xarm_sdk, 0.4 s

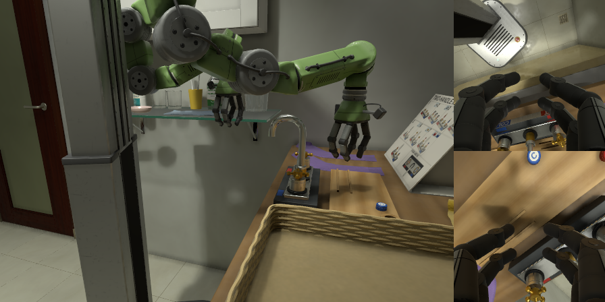R 559 -56 128, -1 1 -100, -90 -44 0, 36, tips 19 -26 146, 18 26 146, -18 25 146, -18 -26 146. L 244 170 191, 0 0 -100, 70 71 0, 24, tips 18 20 147, 18 -20 147, -18 -20 147, -18 20 147. Base. Camera 155 -793 345, 8 96 -26, 100 -9 -1
right.set_servo_cartesian([559.4, -55.6, 127.8, 179.7, 0.5, -64.1])
right.set_gripper_position(242)
right.move_thumb(18.8, -26.0, 146.5)
right.move_index(18.4, 25.9, 146.5)
right.move_middle(-18.4, 25.3, 146.2)
right.move_ring(-18.4, -26.0, 146.2)
left.set_servo_cartesian([244.2, 170.3, 191.2, 180.0, -0.1, 135.2])
left.set_gripper_position(160)
left.move_thumb(18.4, 19.9, 146.5)
left.move_index(18.4, -19.7, 146.9)
left.move_middle(-18.4, -19.7, 146.9)
left.move_ring(-18.4, 19.7, 146.9)
base.move(0.0, 0.0, 0.0)

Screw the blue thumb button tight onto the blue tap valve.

right.set_servo_cartesian([588.2, -145.8, 89.8, 180.0, 0.1, -63.7])
right.set_gripper_position(241)
right.move_thumb(18.8, -26.6, 146.5)
right.move_index(18.4, 26.6, 146.5)
right.move_middle(-18.4, 25.2, 146.2)
right.move_ring(-18.4, -25.7, 146.2)
left.set_servo_cartesian([244.0, 170.1, 191.1, 180.0, -0.1, 135.2])
left.set_gripper_position(162)
left.move_thumb(18.4, 20.3, 147.1)
left.move_index(18.4, -20.0, 147.0)
left.move_middle(-18.4, -20.0, 147.0)
left.move_ring(-18.4, 20.1, 147.0)
